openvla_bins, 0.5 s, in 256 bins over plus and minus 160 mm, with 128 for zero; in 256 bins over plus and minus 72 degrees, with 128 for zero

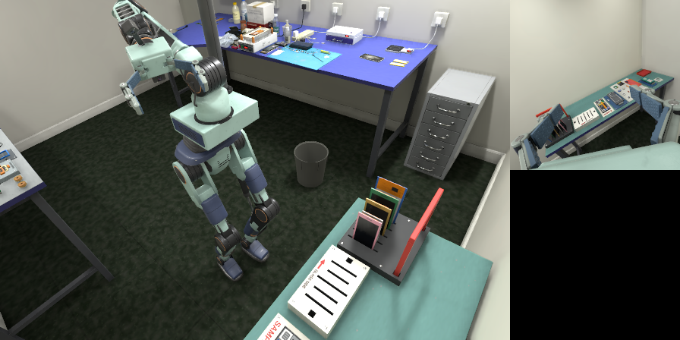R -176 -154 623, 48 74 -46, -88 40 -27, 138. Base. Camera 746, -10 -73 -67

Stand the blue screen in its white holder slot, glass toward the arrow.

128 128 128 128 128 128 255 169 67 128
